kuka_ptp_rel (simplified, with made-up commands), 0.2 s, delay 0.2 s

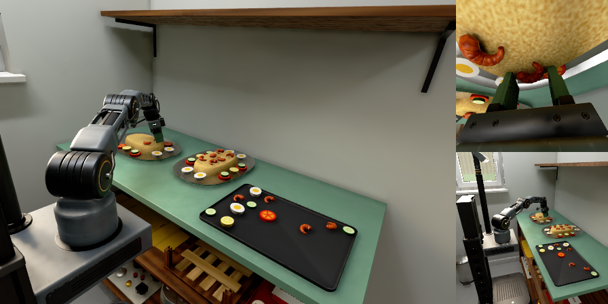R joints -38 66 37 -16 74 80, 603 356 60, 20 -17 -96, 63 78 0, 47. Torso joints 471. Base. Camera -196 -584 495, 78 51 -38, 57 -82 8

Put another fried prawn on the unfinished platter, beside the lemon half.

PTP_REL {A1 0.20, A2 -1.83, A3 0.42, A4 0.12, A5 1.30, A6 -0.58}
GRIP(48.2)
